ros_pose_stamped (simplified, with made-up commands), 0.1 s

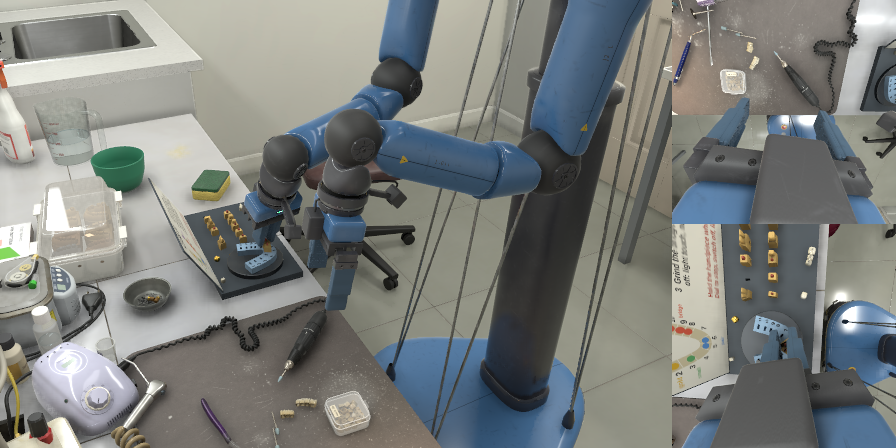R 470 -143 64, 7 -42 -90, -99 -17 0, 13. L 482 157 164, 17 -3 -98, -19 -98 0, 94. Base. Camera 795 811 716, -38 -76 -53, -89 45 -1
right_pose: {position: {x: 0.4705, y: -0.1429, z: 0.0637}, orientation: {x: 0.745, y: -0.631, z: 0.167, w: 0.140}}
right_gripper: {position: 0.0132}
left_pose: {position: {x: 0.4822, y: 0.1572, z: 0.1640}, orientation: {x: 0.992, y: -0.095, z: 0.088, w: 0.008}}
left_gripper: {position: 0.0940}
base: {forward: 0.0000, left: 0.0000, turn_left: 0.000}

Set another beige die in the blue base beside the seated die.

right_pose: {position: {x: 0.4697, y: -0.1435, z: 0.0584}, orientation: {x: 0.745, y: -0.630, z: 0.167, w: 0.140}}
right_gripper: {position: 0.0084}
left_pose: {position: {x: 0.4824, y: 0.1571, z: 0.1639}, orientation: {x: 0.992, y: -0.094, z: 0.087, w: 0.009}}
base: {forward: 0.0001, left: 0.0001, turn_left: 0.000}
